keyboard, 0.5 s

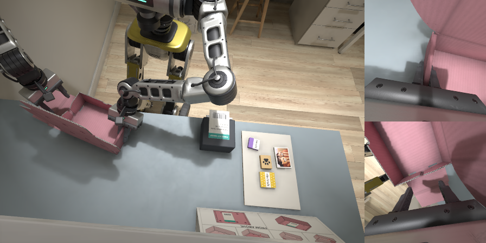R -414 676 355, 4 100 -3, -53 -1 -85, 66. L -183 738 246, -22 82 -53, -93 0 38, 9. Base. Camera 1586, 5 92 39, 100 -5 0

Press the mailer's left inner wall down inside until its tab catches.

R> a43 f13 w1 k1 e35 l4 z12 L> d22 s28 q3 x1
